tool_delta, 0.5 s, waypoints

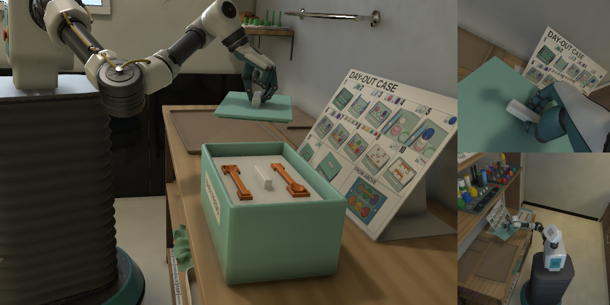R 87 217 1049, 0 100 0, 99 0 -13, 16, tips 16 30 124, 24 60 126, 6 61 125, -10 43 56, -22 42 51. Base. Camera 1186, 2 34 94, 100 -4 0

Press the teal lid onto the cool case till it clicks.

R500498498500500501486t500513496i499493498m500496499r500500500l500500500 B438451378
